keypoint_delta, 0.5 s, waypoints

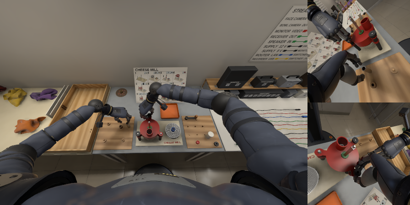R -31 624 345, 19 97 14, -84 24 -48, 22, tips 14 28 124, 24 65 125, 6 65 125, -10 43 56, -22 42 50. L -202 662 319, 0 100 0, -98 0 -18, 29, tips 15 -24 124, 24 -69 125, 7 -69 125, -10 -40 66, -21 -39 60. Base. Head 0 54. Camera 1624, 0 81 58, 100 0 0

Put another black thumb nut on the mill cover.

R529500517440517465463498479t502514496i499494498m500492497r500500500l500500500 L500500500496500499505500501t500500500i500500500m500500500r500500501l501500500 B500500500
